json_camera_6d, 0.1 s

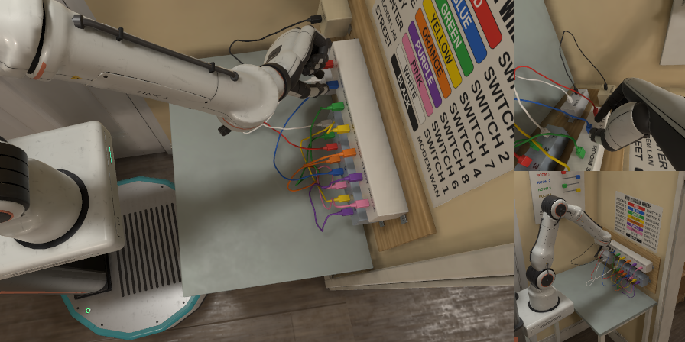R 134 -196 760, 73 11 68, -15 -94 32, 4, tips 21 48 177, 22 85 178, 9 62 105, -14 57 93, -30 55 85. Camera 920, -1 -32 -95
{"arm": {"position": [0.134, -0.196, 0.760], "rotation": [-0.670, 0.333, 0.663, -0.150, -0.936, 0.318], "gripper": 0.004, "thumb": [0.021, 0.048, 0.177], "index": [0.022, 0.085, 0.178], "middle": [0.009, 0.062, 0.105], "ring": [-0.014, 0.057, 0.093], "little": [-0.030, 0.055, 0.085]}}

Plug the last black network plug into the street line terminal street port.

{"arm": {"position": [0.135, -0.196, 0.763], "rotation": [-0.670, 0.333, 0.664, -0.150, -0.936, 0.318], "gripper": 0.004, "thumb": [0.021, 0.047, 0.176], "index": [0.022, 0.085, 0.178], "middle": [0.009, 0.062, 0.105], "ring": [-0.014, 0.057, 0.094], "little": [-0.030, 0.055, 0.085]}}
